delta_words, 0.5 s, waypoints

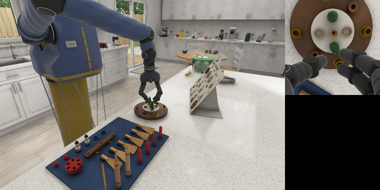R 53 418 859, 7 100 3, 100 -7 4, 18, tips 0 -21 176, 15 20 178, -15 20 178. Base. Camera 530, 0 42 91, 100 0 0

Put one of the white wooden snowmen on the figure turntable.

R left 78 up 11 near 72 tipaway 0 open 5t500497500i500502500m500503500 B500500500
